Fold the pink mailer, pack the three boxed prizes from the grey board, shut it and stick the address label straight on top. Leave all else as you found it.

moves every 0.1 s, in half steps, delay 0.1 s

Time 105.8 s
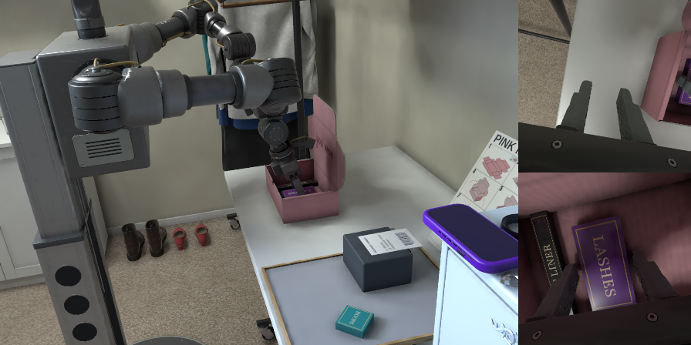C524 R519663570530595506519500402062e505565514 L499634621532595498518492402030e450543671

R487408497
R481388495
R486402470500500500514e509410477
R501440423e522420439
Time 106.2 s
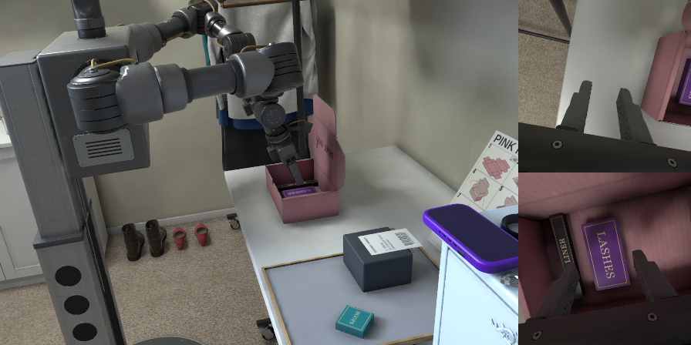C524 R516645569531595507519501402062e507550511 L500634621532595498518491402030e450543671

R516474382e535450402
R523488366e537472385
R525490364
R523490369
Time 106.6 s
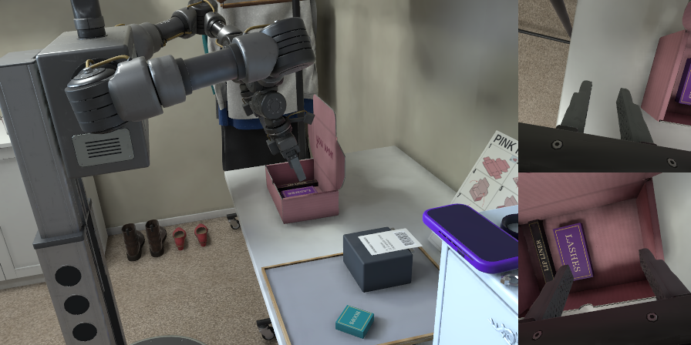C524 R519639547531595507519501402076e514542489 L500634621532595498518492402030e450543671

R525490372
R532492374
R537496373498504501500
R537500370498508501500
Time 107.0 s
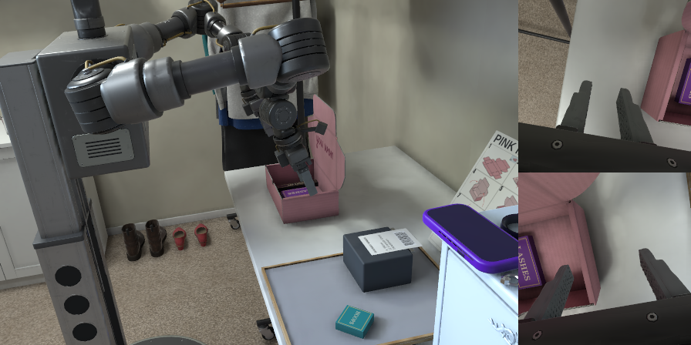C524 R524637521531595506519501402076e516541462 L499634621532595498518491402030e450543671

R528500369500518503500
R517500368500528503500
R507500369500536503500
R503500367498540501500
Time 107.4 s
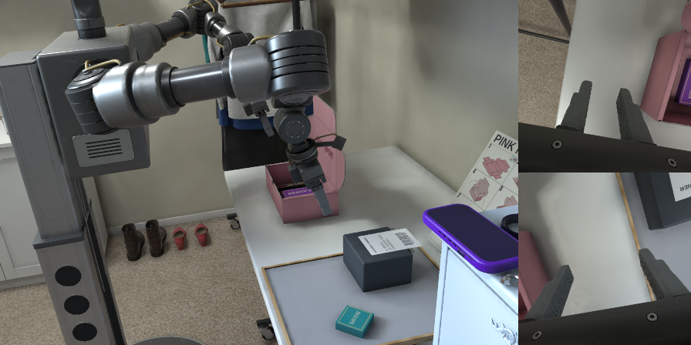C524 R529637498530595503508501400076e512542443 L500634621532595498518492402030e450543671

R503500364498542501500
R502502362498542501500e451500405
R502502362498544501500
R502500365497542500500
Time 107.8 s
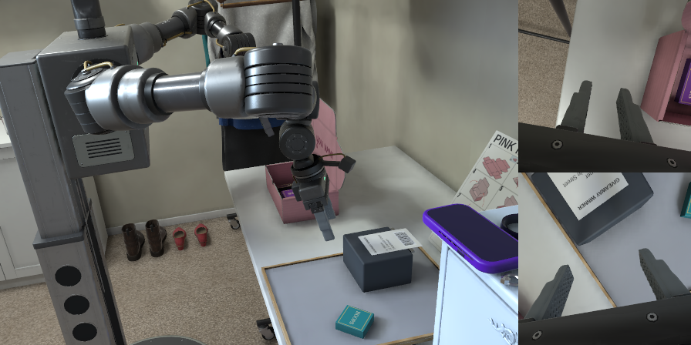C524 R529638468528596494476500403076e500543417 L500634621532595498518491402030e450543671

R500500367499542498500
R502500365497542497500
R503520382497536497500
R506554417499526498500e468528465
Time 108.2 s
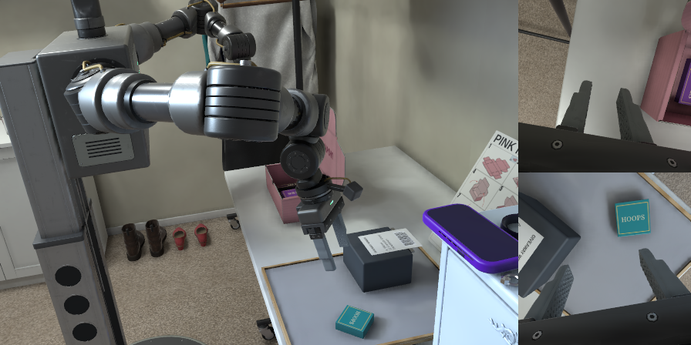C524 R529638441526595485449500414076e487546401 L499634621532595498518491402030e450543671

R505562454499514498500
R506536482
R503508497
hold
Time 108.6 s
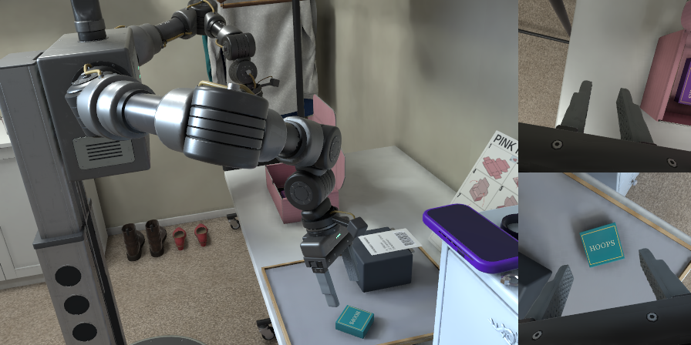C524 R530647432525595482442500419076e486550400 L500634621532595498518492402030e450543671

hold
hold
hold
R501500502
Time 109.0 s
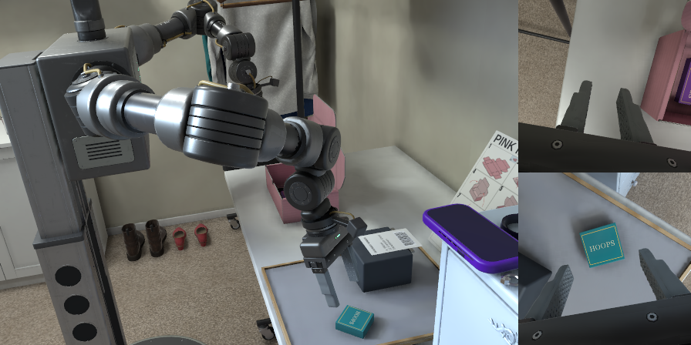C524 R530647432525595482442500419076e486550400 L499634621532595498518492402030e450543671

R500500503
hold
hold
hold
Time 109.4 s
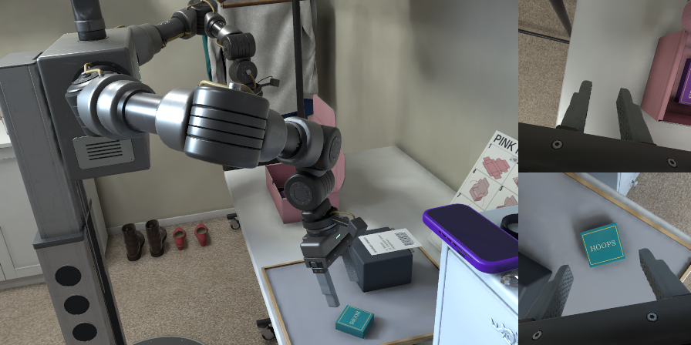C524 R530647433525595482442500419076e486550400 L499634621532595498518492402030e450543671

R513540494500496500497e503530500
R525578489500492500500e508554504
R524588485500492500500e509552505
R521566488
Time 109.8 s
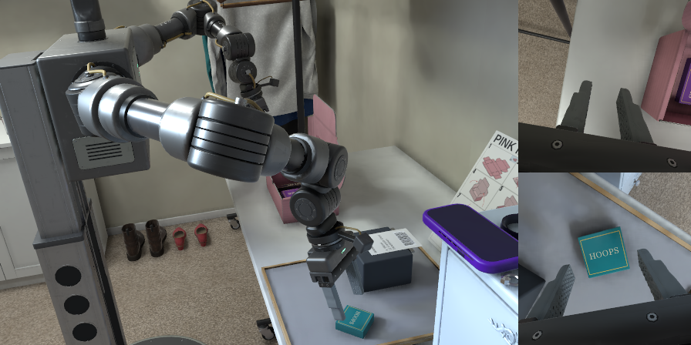C524 R534659431525595483445500417073e488558401 L499634621532595498518492402030e450543671

R510536494
R503512497500498500475
hold
R500500500
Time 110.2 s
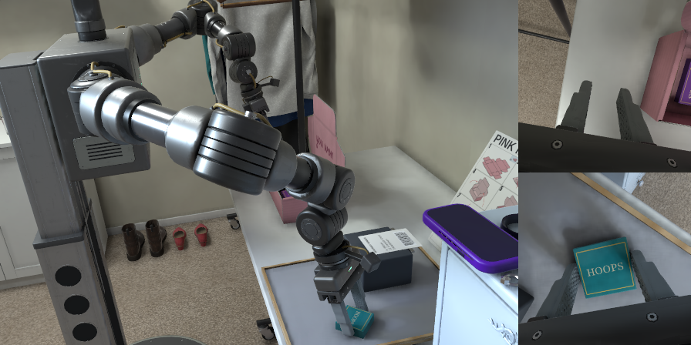C524 R535663430525595483446500416055e489560402 L499634621532595498518492402030e450543671

hold
R500496500
R497468503502500499493
R494436505
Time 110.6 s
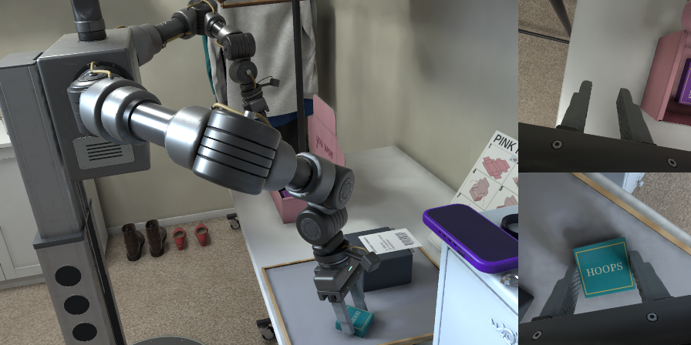C524 R535661430526595484446500416054e488559401 L500634621532595498518492402030e450543671

R492404506500500500500
R491390511
R493400532498492501500
R492424559500484503500e519456523
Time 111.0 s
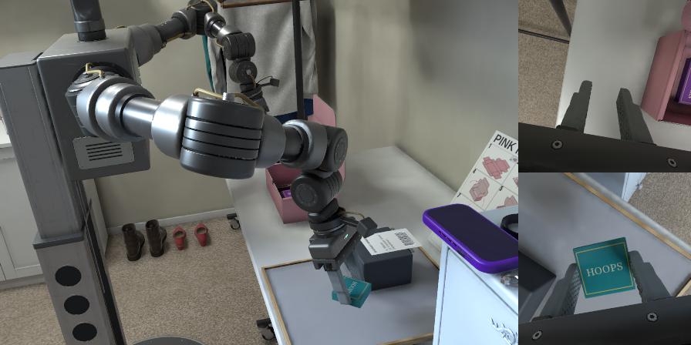C524 R533642433527595484447501415054e485551398 L499634621532595498518492402030e450543671

R492458596500474503500e543466545
R491486623500466503500e560478565
R487502637500460503500e568488581
R486504642500460503500e569490591
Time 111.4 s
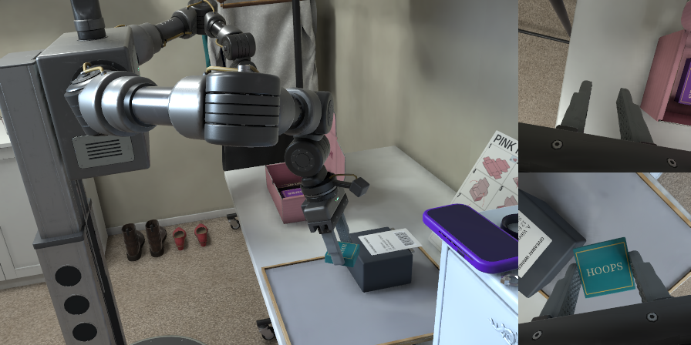C524 R532637452528595489464500407054e492546406 L499634621532595498518492402030e450543671

R486504642501460502500e565492599
R485504641503460500500e558498600
R487502639502460499500e552496605
R487504639502460499500e546500608
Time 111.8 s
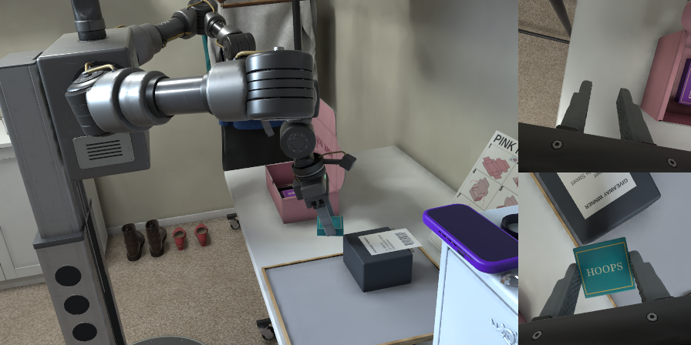C524 R529637483529596498494500400054e508545431 L500634621532595498518492402030e450543671

R485506638500462497500e540504613
R484506639500468497500e534508618
R478510636500478497500e527510629
R475512636502488499500e518508634
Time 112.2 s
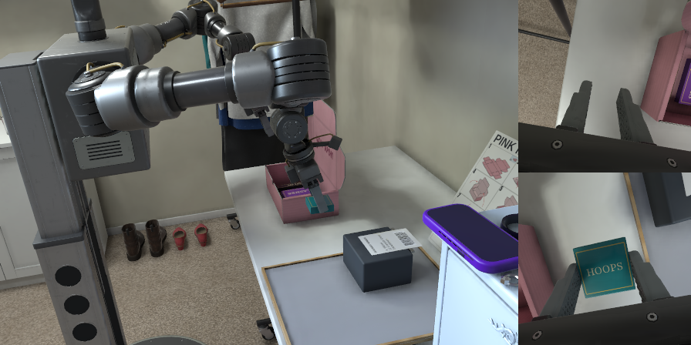C524 R526639508530595504515500401054e514545448 L500634621532595498518492402030e450543671

R475512636502494499500e508508640
R478512636
R483508632
R489510624
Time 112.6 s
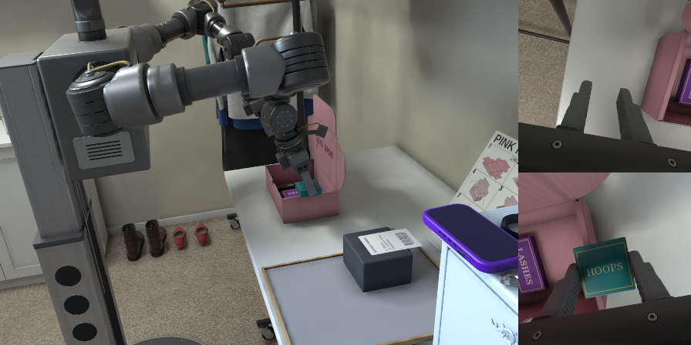C524 R522641538530595506519500402054e516548483 L500634621532595498518492402030e450543671

R497532589
R503560553
R505582522
R505590506
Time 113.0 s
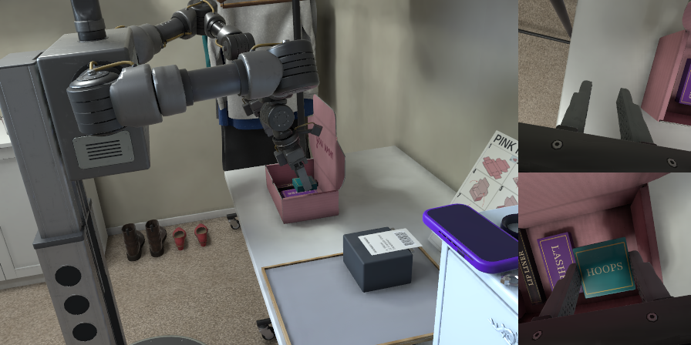C524 R522652552530595505519500402054e513557496 L499634621532595498518492402030e450543671

R503576497e497552505
R502554496e497534503
R500526497
R499512498
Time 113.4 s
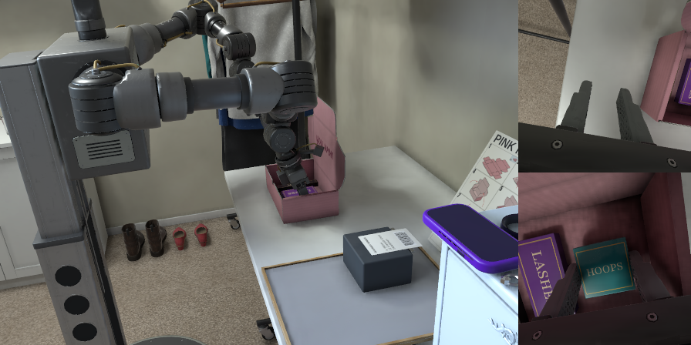C524 R522663552530595506519500402054e513565497 L499634621532595498518492402030e450543671

hold
R500500497
hold
hold
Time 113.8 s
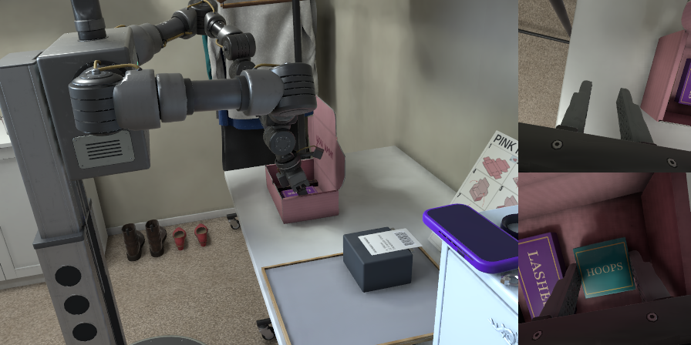C524 R522664551531595506519500402054e513566497 L499634621532595498518492402030e450543671

hold
hold
R499498498
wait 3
R500500500500500500512
hold
hold
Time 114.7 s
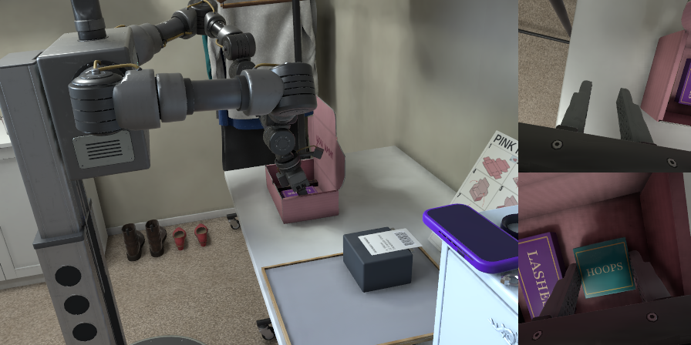C524 R522663551531595506519500402064e513565497 L499634621532595498518492402030e450543671

hold
R497480500
R493444498
R487406497
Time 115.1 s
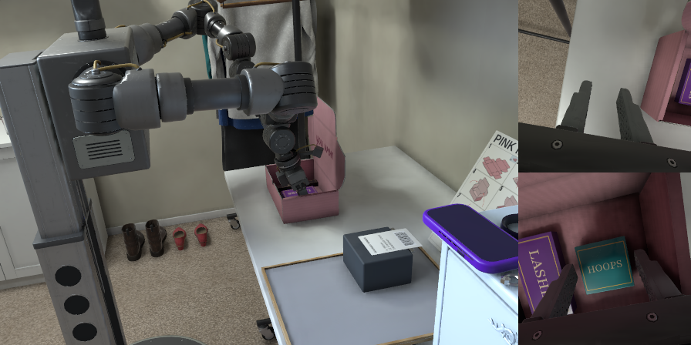C524 R522659551531595506519500402066e513562496 L500634621532595498518492402030e450543671

R481386495e500408494
R482386479497494503464e501398476 L508488494504514502500
R492392450492482506500e502396449 L521470482512536505500
R502402431488472510500e498390429 L535456473519554510500
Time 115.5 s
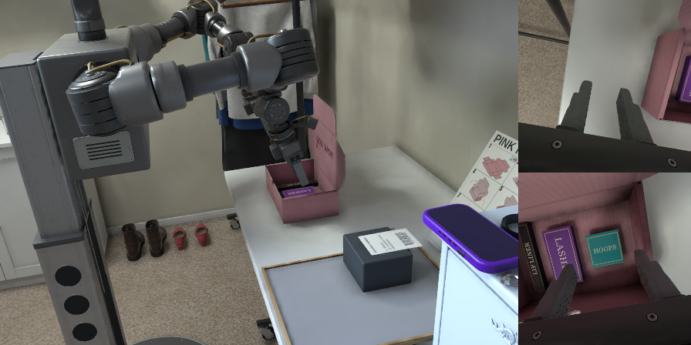C524 R518637547529595506524499403066e513543491 L501631620530595498508495400030e452541669

R508408423488466513500e491396424 L540452467520562512500
R512416430486462512500 L541452468520564512500
R517430446488456510500 L538452473517562511500
R524444464486448509500 L536452475517562511500
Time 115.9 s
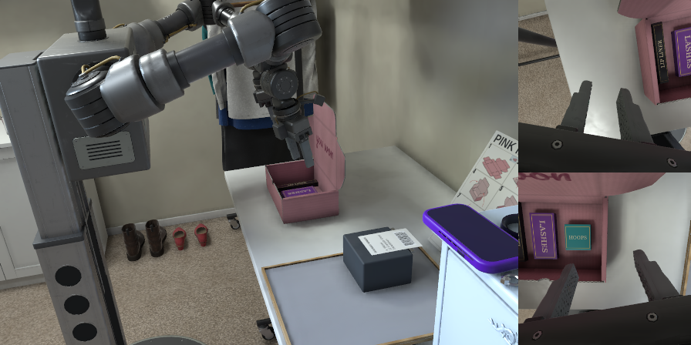C524 R520622535522597504545494411057e512529480 L508623614523597499470506405030e458534662

R532458476487442506500 L538452473515562511500
R537466482487436506500 L541452471513564512500
R540470485487434506500 L541452471512564514500
R541474489488434505500 L541462474510564512500e528462437
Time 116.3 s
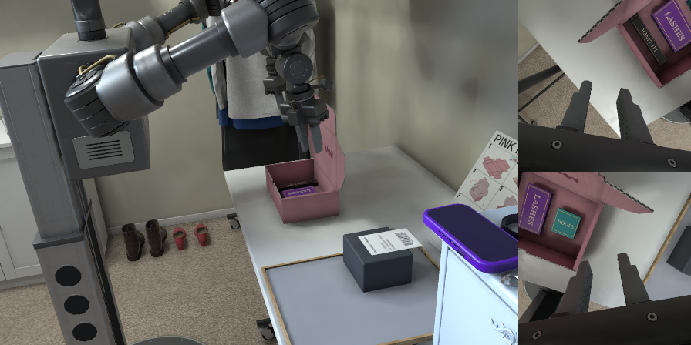C524 R528613530515599503581490442030e510521471 L517612608514599501428511431030e466525648

R542474491488434505500 L543478480509564514500
R541480496491434508500 L548494489504564515500
R544490502492434509500 L552510493501564517500
R547504510492434512500 L544516497499552514500
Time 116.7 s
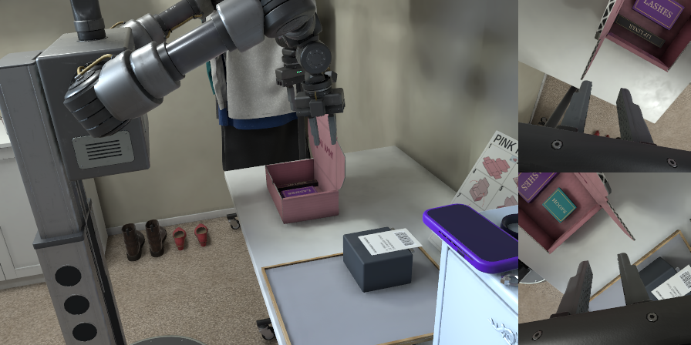C524 R535609528510599502597491478030e509519472 L525609605505600501407505464030e471521638

R551514517493434514500 L527512498
R540516519495448512500
R519508513498472507500
hold
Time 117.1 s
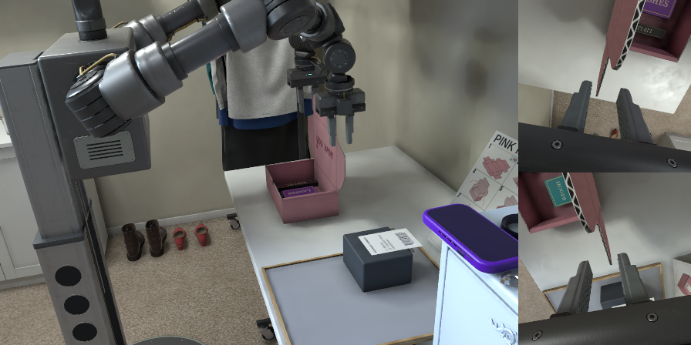C524 R544611532500600500598500518030e509521483 L530612605500600500402500480030e475523631

L496498498500502500500
hold
L502500499500500500500
L501500502
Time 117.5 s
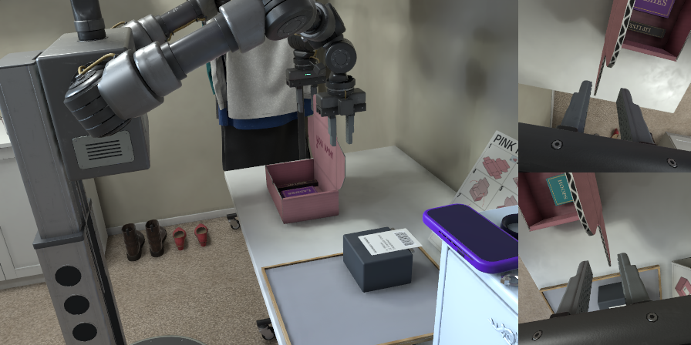C524 R544611531500600500598500519030e509521482 L529611604500600500402500481030e475523631

hold
R498500501
R498500501
hold
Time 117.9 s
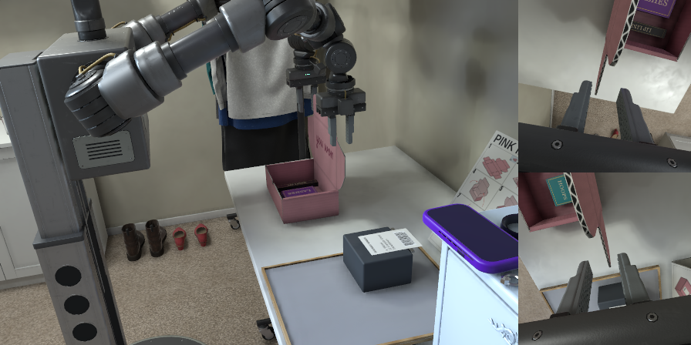C524 R544611532500600500598500519030e509521483 L529611605501600500402501481030e475523631

hold
hold
R497520500500502500500 L506518500500504500500
R496538498498506501500 L510538499500506503500
R497548497 L510548499
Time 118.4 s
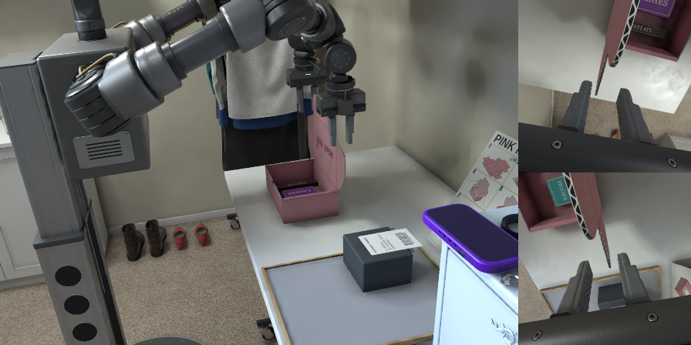C524 R543614532500600500598500518030e510524483 L530613605500600500402500482030e477525630

R502540499 L507540499
R500522500 L501524502
R498506501
hold
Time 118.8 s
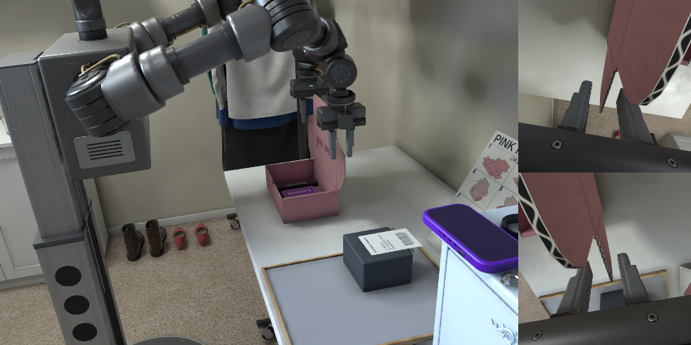C524 R543620531499600500599501516030e511527483 L531620605499600500401499483030e478529629

R497500500500500500470 L499498498500500500470
hold
hold
hold
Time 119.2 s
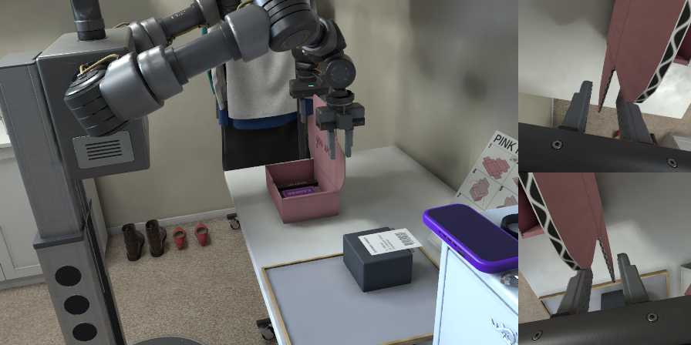C524 R543620531500600500599501516016e511527483 L531620605499600500401499483015e478529629

R500498500
hold
R498498501500502500500 L497500500500498500500
R494498500500516500500 L493500498500484500500
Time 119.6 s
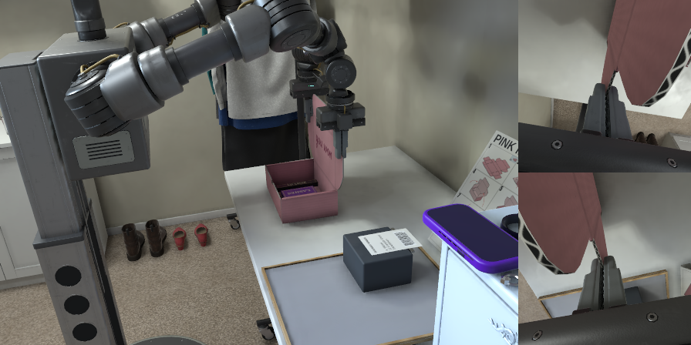C524 R543620531500600500599501516002e511527483 L531620605499600500401499483002e478529629

R489498499502532499500 L487500497500468500500
R484498500502540499500 L485500494502460499500
R483498501500542500500 L484498493500458500500
R483498501501542502500 L484498493500458500500
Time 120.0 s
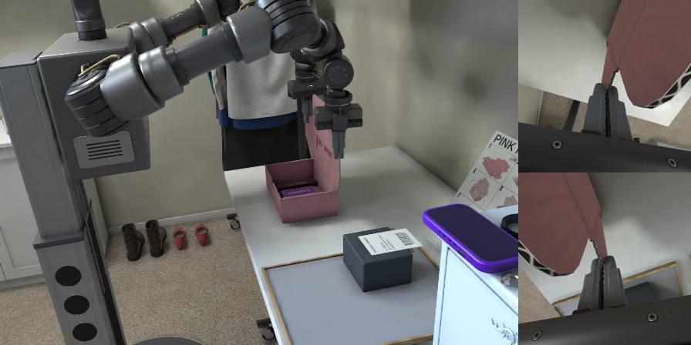C524 R541620531500600500600500495002e512528481 L529620604500600500407500463002e477530632

R484498503500544500500 L485500492500458500500
R485498504502542499500 L488500492500458500500
R484500506502542499500 L487500490500456500500
R485498507501542502500 L488498489500456500500
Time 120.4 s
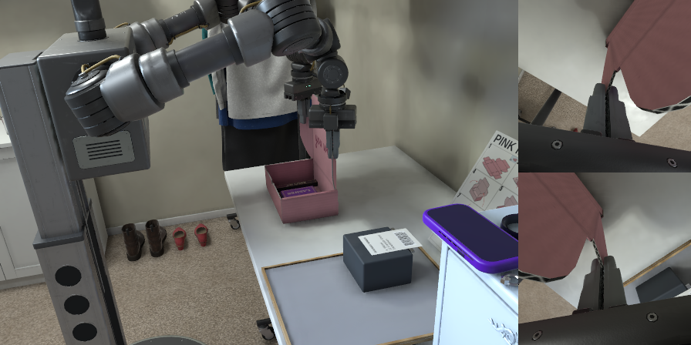C524 R538620532500600500594500467002e512530480 L526620603500600500422500438002e477531635

R485498507501544502500 L490500488500458500500
R488498507500542500500 L491500486498458501500e500498497
R486500509500542500500 L491500486500458500500e499486493
R488498510502542499500e500500503 L491498486500458500500e501488492
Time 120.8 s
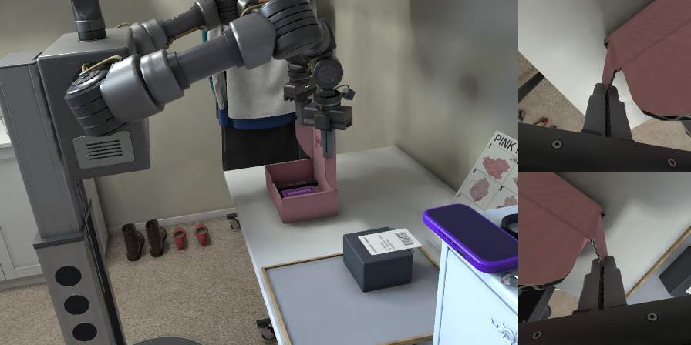C524 R535620533500600499580500440002e513531480 L524620600500600500443500418002e477531634

R488498510502542499500e495488507 L490498485500458500500
R489498512500542500500e495490509 L493498485500458500500
R490498513500542500500 L494500487498458501500
R490498513500542500500 L497500484498458501500e504494489
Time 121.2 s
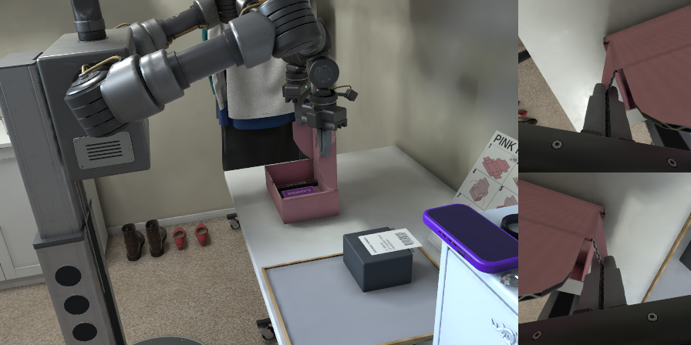C524 R533620535500600500560500420002e512530482 L522620597500600500469500405002e477531634

R493500514500542500500e498498510 L497500484500458500500e503490487
R493500514502542499500e496490511 L497498484500458500500e504494486
R493498514502542499500e496494511 L499498483500458500500
R494498515500542500500 L500498484500458500500
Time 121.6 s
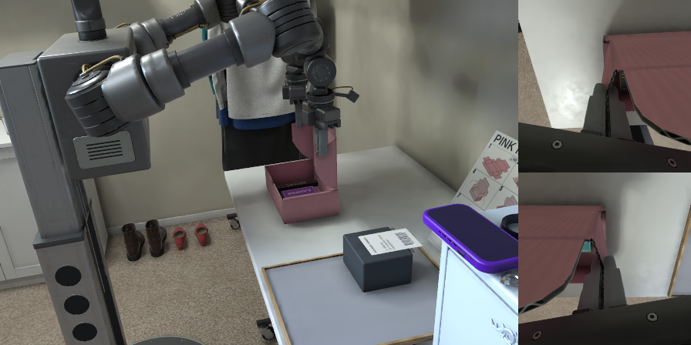C524 R532620538500600500534500406002e512530484 L522620594500600500498500400002e477530632

R494500515502540499500 L500500484500458500500e504500492
R488504510502532490500 L494504487501466492500e496490501
R480508504505522481500 L484508487503476482500e489490517
R470512499505512469500 L470514489504488471500e483494533
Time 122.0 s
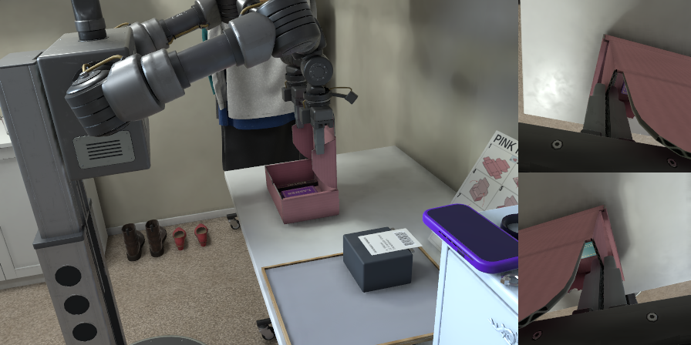C524 R530621540504600500509500400002e512531484 L522620592504600501524500403002e477529632

R462516495508504462500 L462516492506496464500e484502537
R462522495508500460500 L459524495506500461500e491508526
R464526494508500460500 L464528494508500460500
R468528496506500458500e487492556 L466532494508500460500
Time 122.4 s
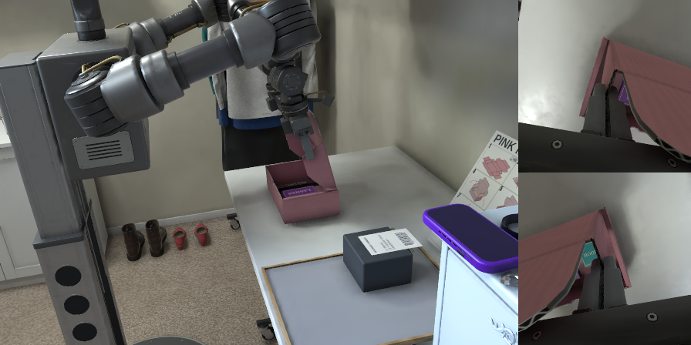C524 R524623540526597504507503400002e512531483 L515623590526596505526498404002e475530637

R468530493506500458500e477490582 L468532493508500460500
R472530492503494461500e470496598 L469534497509506461500
R474532491501490460500e458506621 L472536500514510464500
R480532488495486460500e447524639 L476536502519514466500e546524383
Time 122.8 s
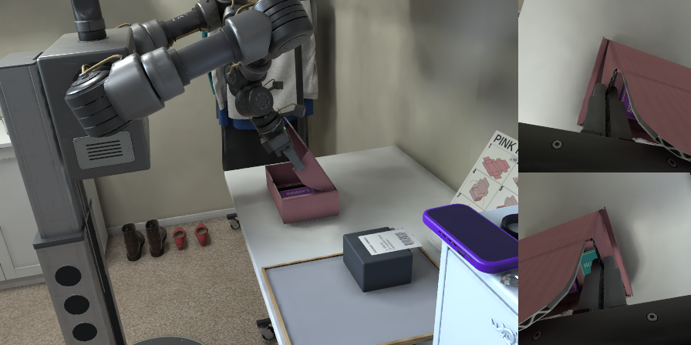C524 R517630538554583509510504401002e507531503 L508630589555583509523495403002e481536628

R484530490495486463500e441542635 L481534503518514469500e545516342
R492518494497490474500 L488522502513510481500e527508370
L494508500506504492500e511504436
R500498500
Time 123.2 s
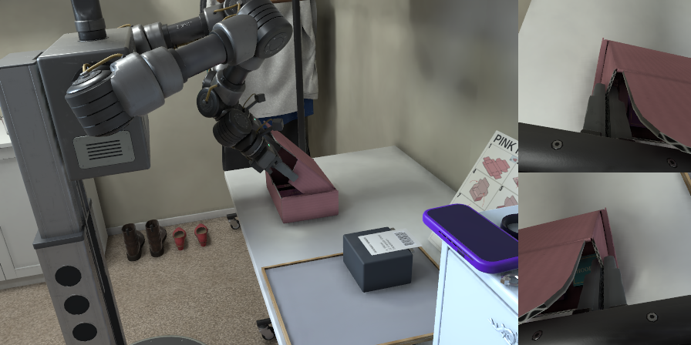C524 R514636537569571512519498402002e499537521 L505635590570570511515501401002e486538605

L501502502
hold
hold
R500500500502500499516
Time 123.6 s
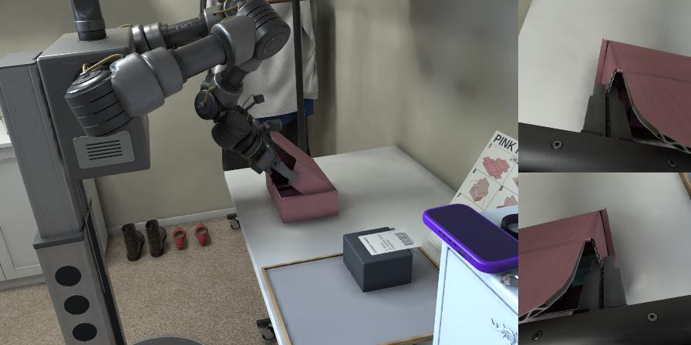C524 R514635537569571512518498402002e499537521 L505635590570570511515501401002e486538605

hold
hold
hold
R494494500e491490511
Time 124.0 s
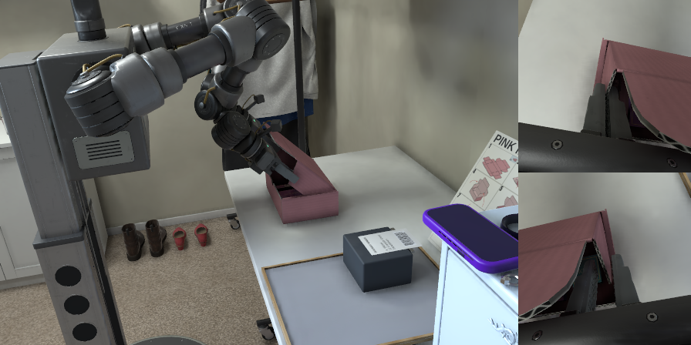C524 R514635537570571512518499402018e499537521 L505635590570571512515502401002e486538605

R486484499e478478521
R479476497e472472526
R475474495
R488470479501500507500
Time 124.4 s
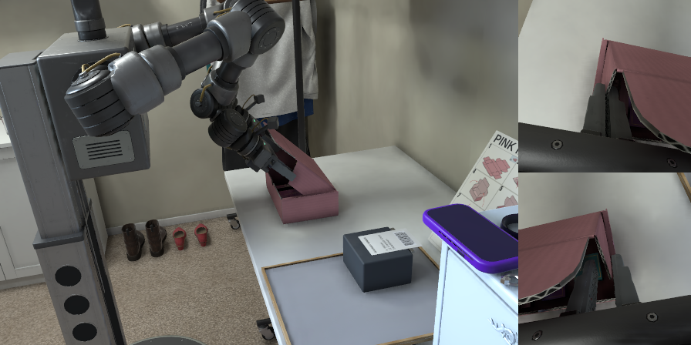C524 R511632536570571512519499402018e495532525 L505635590570571512515502401002e486538605

R507466450504500520500
R532464436506500529500
R557472460506498535500
R579480494504496536540
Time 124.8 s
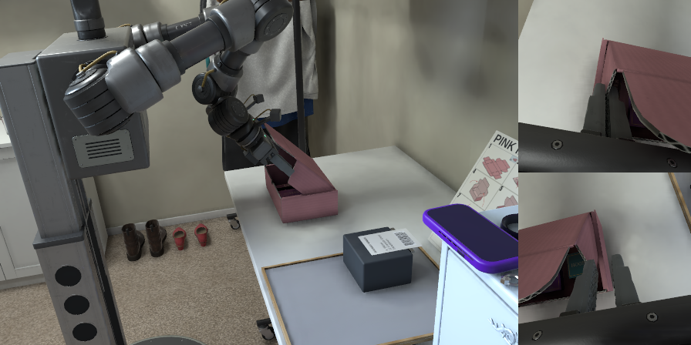C524 R512626529562577513518502402018e503524506 L505635590570571512515501401002e486538606

R587490532501496533540
R586504561498498528540
R579522588493500519540e507534533
R570536598489500512540e499540589
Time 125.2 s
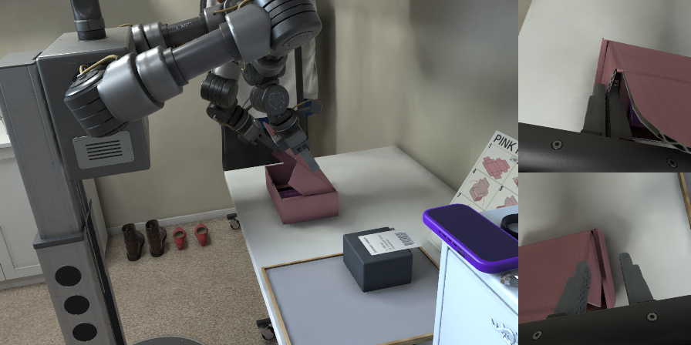C524 R530625534542590514518507402049e512528478 L505635590570571512515502401002e486538605

R554546598490502506540e492546611
R539552593491502502540
R521560581495502497531
R508564574499500493500
